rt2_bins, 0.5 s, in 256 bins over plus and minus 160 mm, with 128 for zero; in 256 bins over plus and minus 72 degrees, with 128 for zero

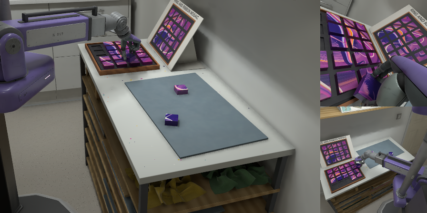R 305 594 85, 1 -1 -100, 24 97 0, 44, tips 14 15 122, 23 75 123, 6 75 123, -8 28 65, -17 31 56. Base. Camera 893 -1068 827, -21 84 -50, 96 27 5

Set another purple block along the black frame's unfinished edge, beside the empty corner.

0 39 189 128 128 127 173 174 129 128 128 128 128 128 128 128 128 128 128 128 128 128 128 128 128 128
